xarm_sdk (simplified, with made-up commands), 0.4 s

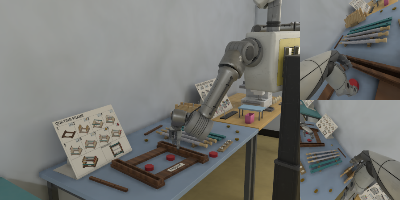R 532 -431 534, 0 0 -100, 77 64 0, 104, tips 9 -10 133, 25 112 135, 6 113 135, -11 113 131. L 473 254 90, 0 -1 -100, -88 48 0, 61, tips 12 -12 134, 26 -89 136, 7 -90 136, -11 -44 71. Base. Camera -725 1384 739, 77 -60 -22, -62 -78 -3
right.set_servo_cartesian([532.2, -431.4, 533.7, 179.9, -0.1, 129.9])
right.set_gripper_position(850)
right.move_thumb(8.7, -10.1, 133.0)
right.move_index(24.9, 112.3, 134.9)
right.move_middle(6.5, 112.7, 135.3)
right.move_ring(-11.4, 113.2, 131.3)
left.set_servo_cartesian([472.8, 253.8, 89.6, 180.0, -0.4, -118.8])
left.set_gripper_position(502)
left.move_thumb(12.3, -12.2, 134.0)
left.move_index(25.8, -89.4, 136.0)
left.move_middle(6.7, -90.0, 135.5)
left.move_ring(-10.8, -43.6, 71.2)
base.move(0.0, 0.0, 0.0)

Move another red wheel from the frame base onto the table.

right.set_servo_cartesian([532.3, -431.3, 533.6, 179.9, -0.1, 129.9])
right.move_thumb(8.8, -9.9, 133.1)
right.move_index(24.9, 112.2, 134.9)
right.move_middle(6.5, 112.7, 135.4)
right.move_ring(-11.4, 113.0, 131.4)
left.set_servo_cartesian([494.7, 286.4, 52.9, 180.2, 0.0, -113.6])
left.set_gripper_position(503)
left.move_thumb(12.3, -11.6, 134.0)
left.move_index(25.8, -89.6, 136.0)
left.move_middle(6.6, -89.7, 135.6)
left.move_ring(-10.8, -43.7, 71.1)
